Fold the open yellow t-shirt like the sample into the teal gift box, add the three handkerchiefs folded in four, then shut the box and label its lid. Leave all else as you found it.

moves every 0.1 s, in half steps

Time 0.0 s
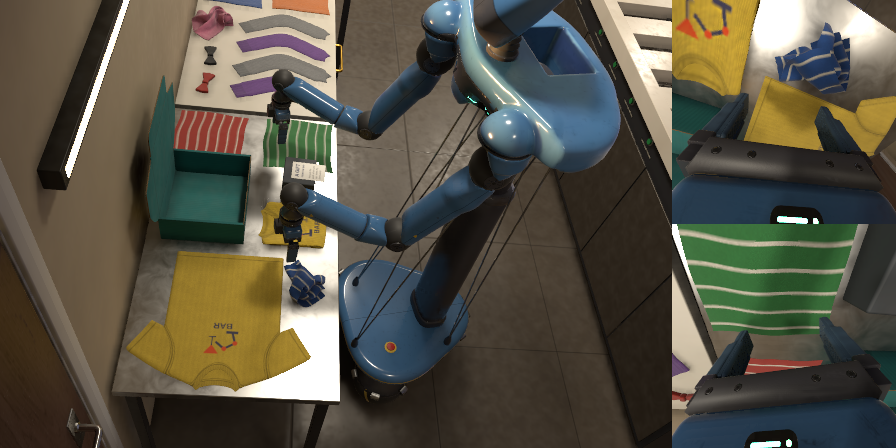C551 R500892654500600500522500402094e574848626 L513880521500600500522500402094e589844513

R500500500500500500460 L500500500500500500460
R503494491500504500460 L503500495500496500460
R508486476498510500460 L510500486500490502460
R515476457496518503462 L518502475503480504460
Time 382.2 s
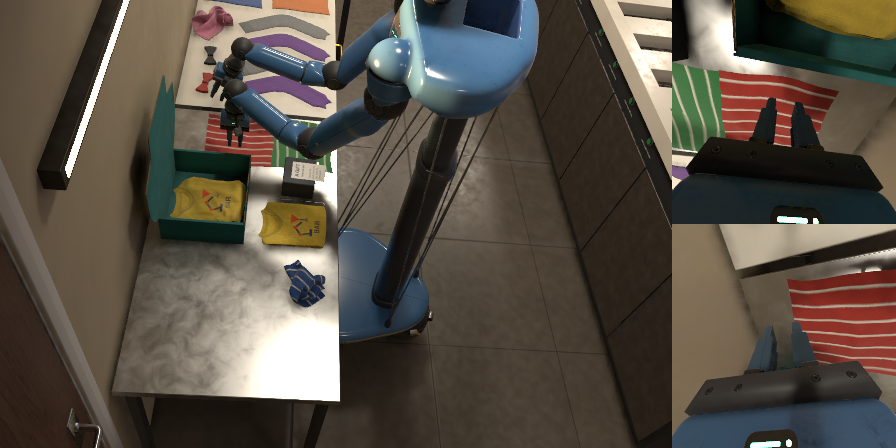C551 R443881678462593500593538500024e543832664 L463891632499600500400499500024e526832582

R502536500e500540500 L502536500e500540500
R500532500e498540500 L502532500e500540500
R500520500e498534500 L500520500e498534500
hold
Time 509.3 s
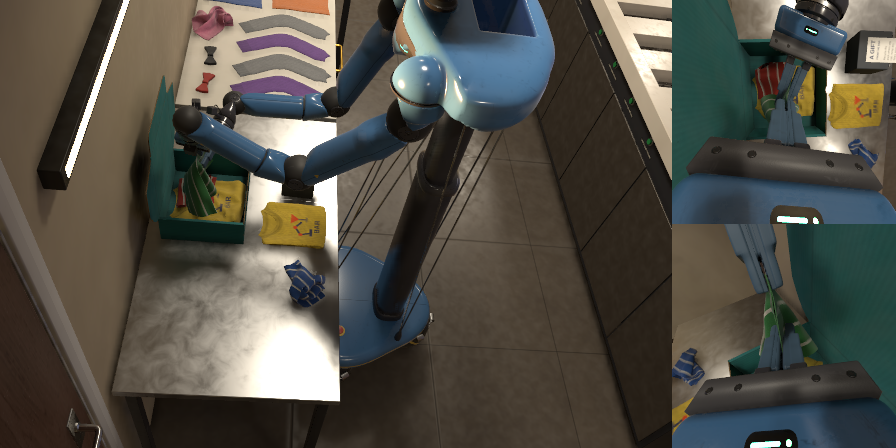C551 R442853571464531412407500538007e543829629 L443838571505591542598504480002e515811533

hold
hold
hold
hold
hold
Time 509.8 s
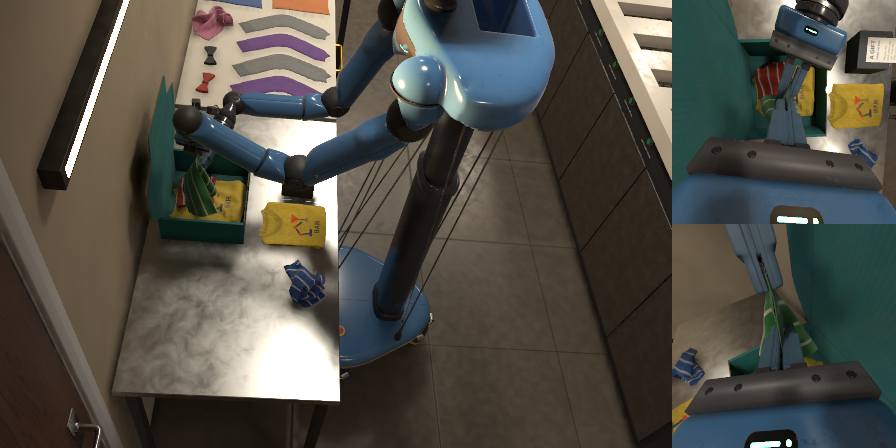C551 R442853571464531412407500538007e543829629 L443838571505591542598504480002e515811533

hold
hold
hold
hold
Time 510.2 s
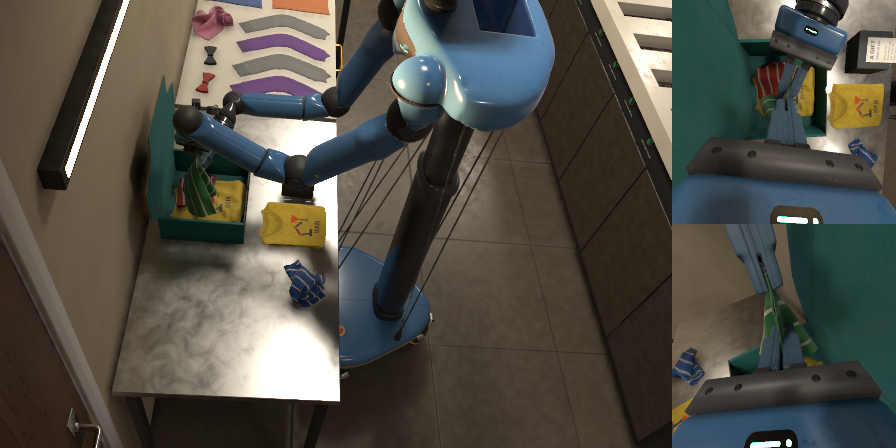C551 R442853571464531412407500538007e543829629 L443838571505591542598504480002e515811533

hold
hold
hold
hold
hold
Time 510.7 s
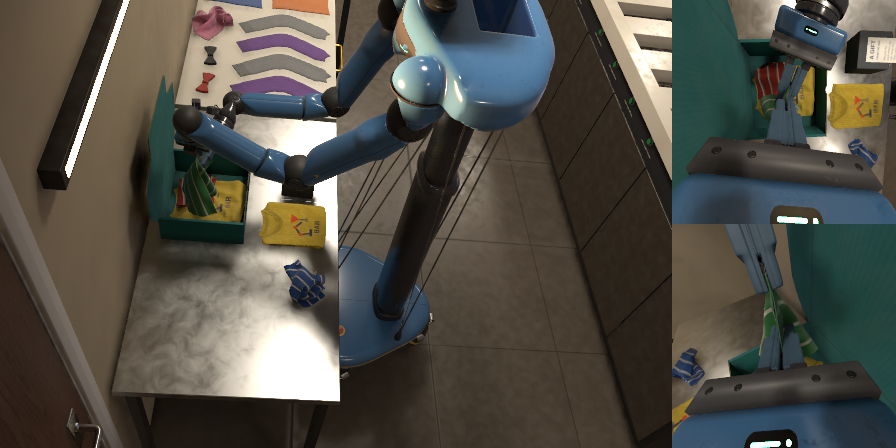C551 R442853571464531412407500538007e543829629 L443838571505591542598504480002e515811533

hold
hold
hold
hold
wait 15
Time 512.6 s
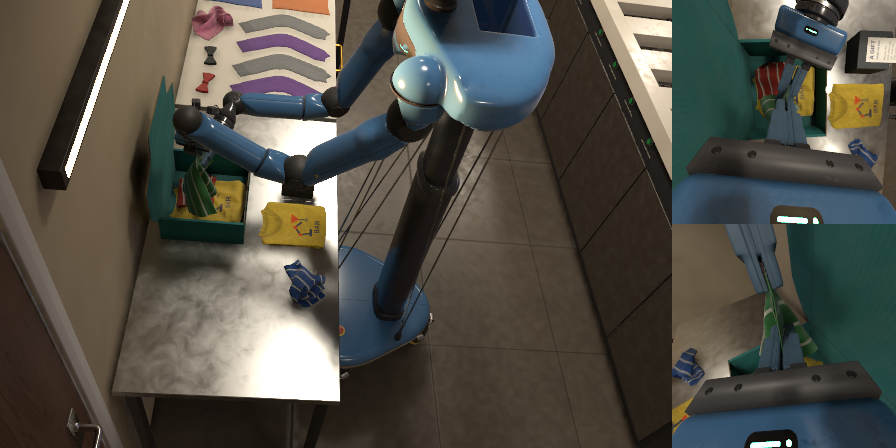C551 R442853571464531412407500538007e543829629 L443838571505591542598504480002e515811533

hold
hold
hold
R502498500504500500500 L502498496506500501500
R504496500510498501500 L503496492512500501500
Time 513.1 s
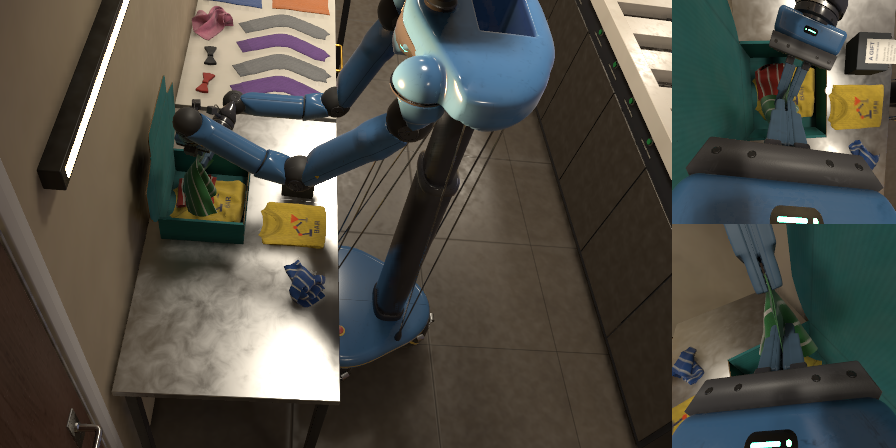C551 R443853572464533413407499538007e543829629 L443838571504589545598505480002e515811533

R508494499518498500500 L505496488518498500500
R508492499524498500500 L509494487522498500500
R508492499526498500500 L510494483526498500500
R508494499526498500500 L509496485526498500500
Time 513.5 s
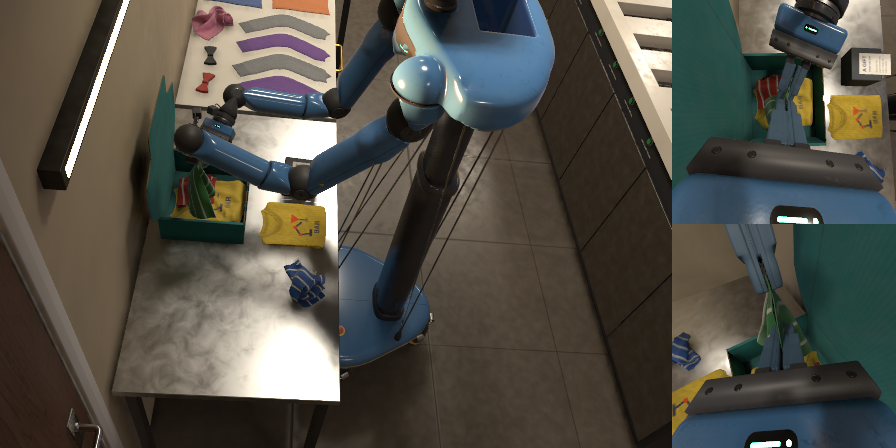C551 R444852571465548419407492535007e544829628 L445837568503580560598509483002e518814528

R510494499526498502500 L509496487526498500500
R508492499526498502500 L509496487526498500500
R508492499526498500500 L509498487526498502500
R508494501524498500500 L511500485526498500500
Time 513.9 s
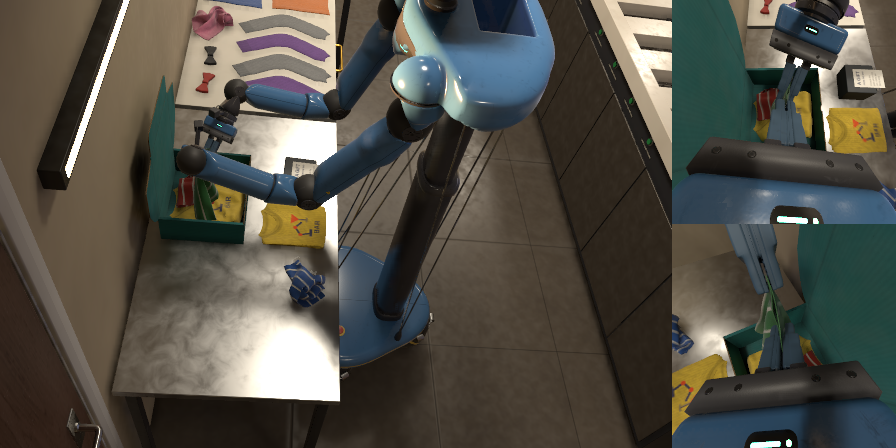C551 R446850571466563430406484532007e544829626 L447836565501567574598513486002e523818523

R508494499524498500500 L509498485526496500500
R508492499526498500500 L509498487526496500500
R508492499526496500500 L509498487526498500500
R508492499526496500500 L509502487524498500500
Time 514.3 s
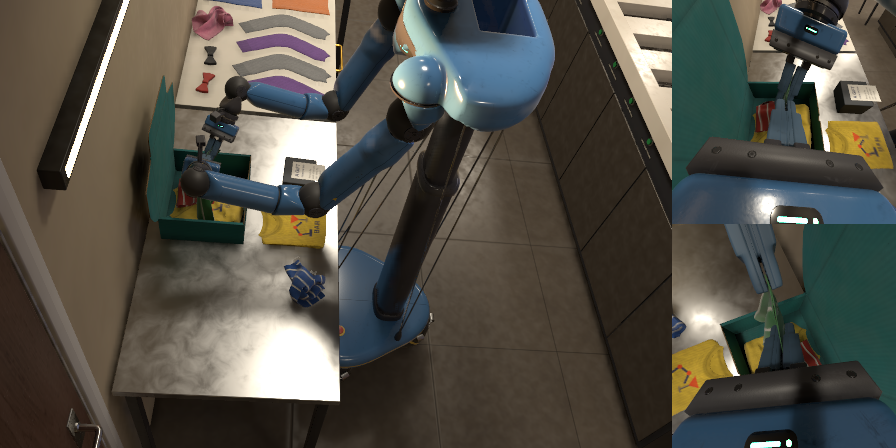C551 R448849571467575443406478526007e542828623 L449836562500551586598515491002e527821519

R510494499526498500500 L509502489526498500500
R510494499526498502500 L509502489526498502500
R508492501526498502500 L511504489526498502500
R508492499524498500500 L511502489526498500500
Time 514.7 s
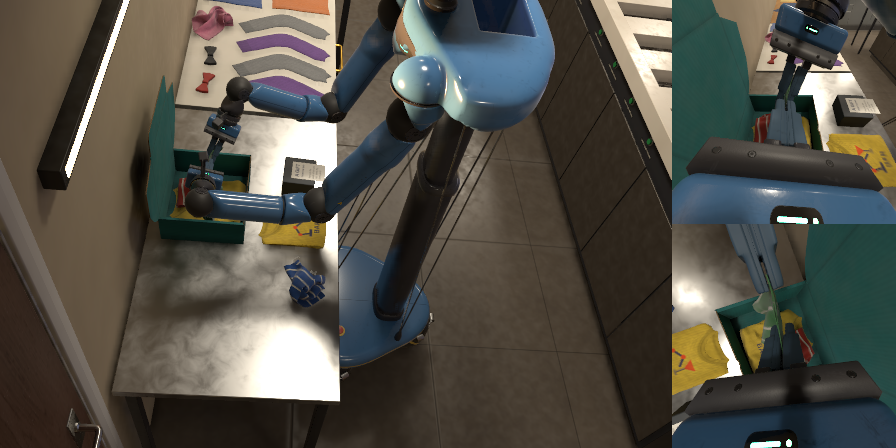C551 R450847571466584458406472520007e540827620 L451837559498533594598518496002e531823516

R508492499524498500500 L509504489526496500500
R508494499526498500500 L509504491524496500500
R508494499526498500500 L509504493524498500500
R508492499526496500500 L509504493526498500500
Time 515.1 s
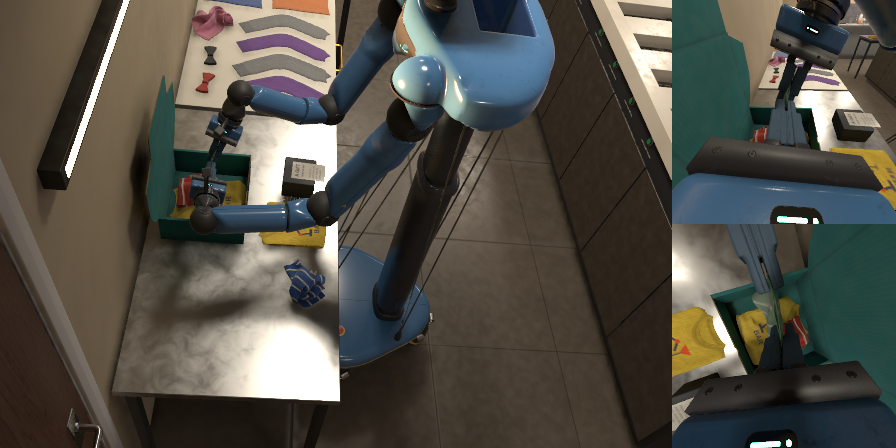C551 R451846571467591474406469513007e538825615 L453838557495515599598518502002e534824515

R508492501526496500500 L511506493526498500500
R508492499526498500500 L511506493526498500500
R510494499526498500500 L511506493526498502500
R508494499524498502500 L511504495524498502500
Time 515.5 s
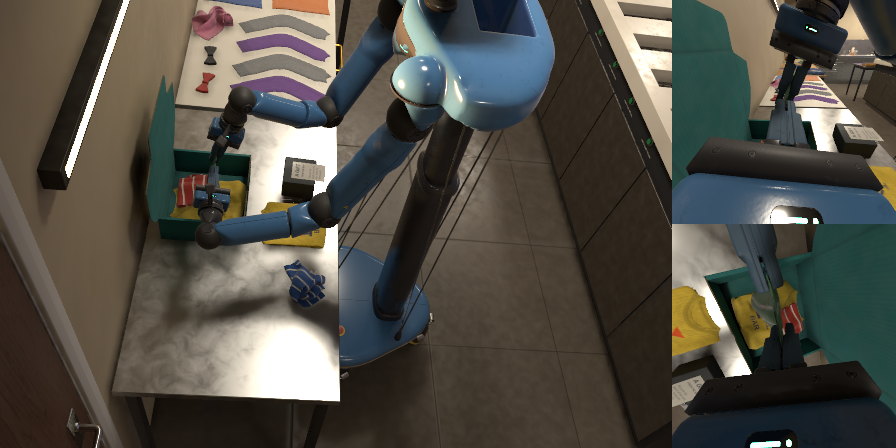C551 R453845570466594492406467504007e537823610 L455839556494495600598519507002e535825514

R506494499520498502500 L508504497520498500500
R506496501514500499500 L506504497514498499500
R504496500508500499500
R502498500
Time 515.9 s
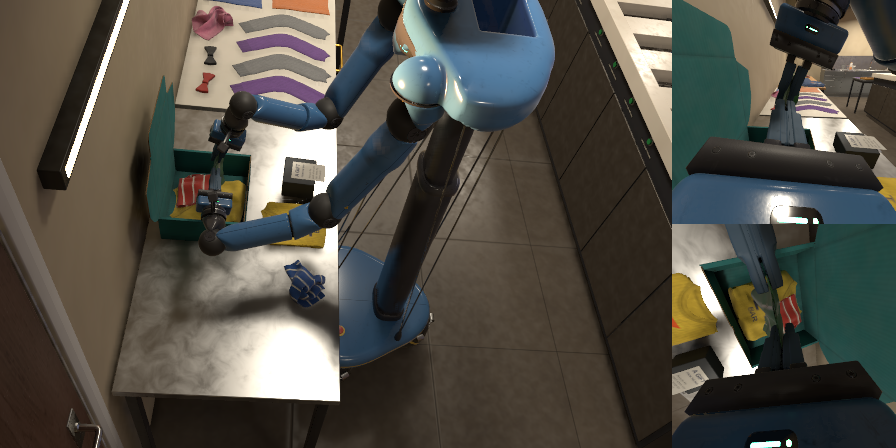C551 R454844570466594501406466501007e536822607 L456840555493486599598518510002e535825514

hold
hold
hold
hold
